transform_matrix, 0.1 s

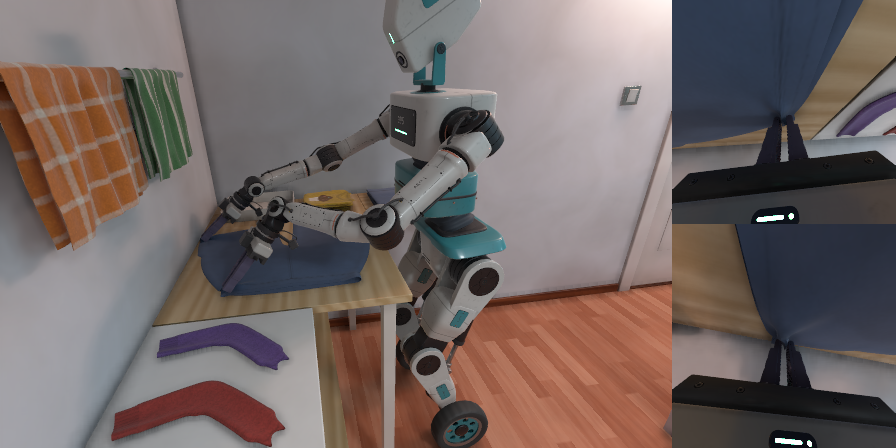R 805 -233 799, 77 6 -64, -8 100 0, 10. L 689 131 800, 66 13 -74, -18 98 1, 10. Base. Camera 513 994 1322, -14 -91 -40, -98 18 -6
right matrix: -0.635 -0.080 0.768 0.805 -0.052 0.997 0.061 -0.233 -0.770 -0.001 -0.637 0.799; gripper: 0.010
left matrix: -0.728 -0.184 0.661 0.689 -0.131 0.983 0.130 0.131 -0.673 0.008 -0.739 0.800; gripper: 0.010
base: 0.000 0.000 0.000

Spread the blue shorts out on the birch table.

right matrix: -0.641 -0.078 0.764 0.804 -0.050 0.997 0.060 -0.233 -0.766 0.000 -0.643 0.795; gripper: 0.005
left matrix: -0.733 -0.184 0.654 0.689 -0.130 0.983 0.131 0.130 -0.667 0.011 -0.745 0.797; gripper: 0.005
